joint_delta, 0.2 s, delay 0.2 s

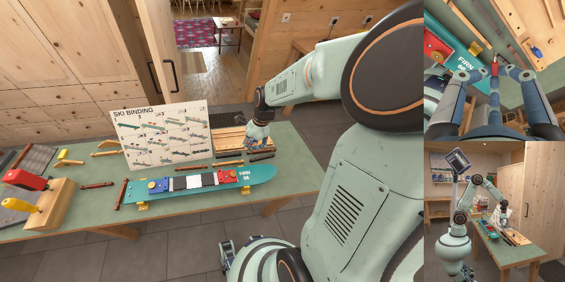R joints 5 12 116 0 44 67, 408 -36 150, 0 -1 -100, 31 -95 1, 10, tips 0 -12 146, 12 7 146, -11 7 145. Torso joints 283. Base. Head -9 52. Camera 47 199 678, 61 -9 -78, -15 -99 0

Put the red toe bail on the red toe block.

R412448565488489763490t500510495i488491493m510493494 B500500500
